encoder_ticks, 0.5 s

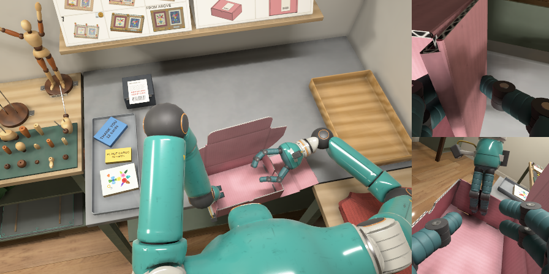R joints 28 50 -29 97 130 -73 -25, 353 -106 915, -23 95 -20, 83 30 46, 36, tips 0 -27 145, 12 26 146, -12 26 147. L joints 126 18 -144 130 18 -37 93, 340 65 821, 34 -18 -92, -4 98 -20, 3, tips 0 7 142, 12 -14 145, -12 -13 147. Torso joints 482. Base. Camera -94 170 1944, 51 -11 -85, -20 -98 1
2364,2612,1722,3151,3527,1223,1768,36,0,-27,145,12,26,146,-12,26,147,3481,2248,411,3531,2257,1624,3107,3,0,7,142,12,-14,145,-12,-13,147,482,0,0,2048

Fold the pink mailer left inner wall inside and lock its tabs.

2369,2606,1728,3171,3502,1237,1745,36,0,-27,145,12,25,146,-12,26,147,3478,2249,411,3531,2255,1624,3107,0,0,-6,136,12,-3,140,-12,6,138,482,0,0,2048
